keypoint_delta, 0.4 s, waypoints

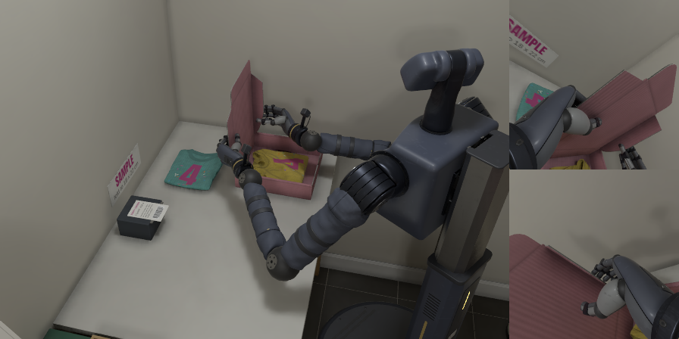R 26 1076 1632, -98 1 21, 21 0 98, 59, tips 15 10 124, 21 84 125, 5 84 125, -12 84 121, -28 87 109. L -69 1054 1468, 23 0 97, 97 1 -23, 0, tips 15 -40 125, 21 -53 126, 4 -54 124, -13 -52 122, -28 -51 109. Base. Camera 1264, 0 63 77, 100 0 0

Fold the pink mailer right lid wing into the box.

R504500512500498511502497502t500500500i500498500m499498499r500500500l500500500 L500499501501502500501502500t501489496i499505498m500501500r500502499l500501500 B499500500
